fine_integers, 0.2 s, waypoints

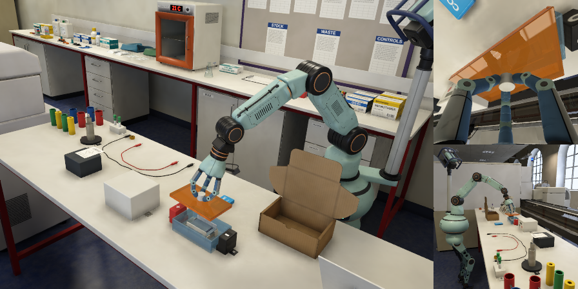R 457 -462 1033, 20 -29 -94, 98 13 16, 22, tips 0 -18 145, 19 10 146, -15 8 146. Base. Camera 1445 -110 1697, -87 -27 -41, -32 95 5
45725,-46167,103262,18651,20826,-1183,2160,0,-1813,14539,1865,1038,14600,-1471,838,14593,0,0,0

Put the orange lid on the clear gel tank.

48761,-44700,101761,18590,20912,-1044,707,0,27,13575,-900,-402,12906,1129,-362,12993,-14,0,0
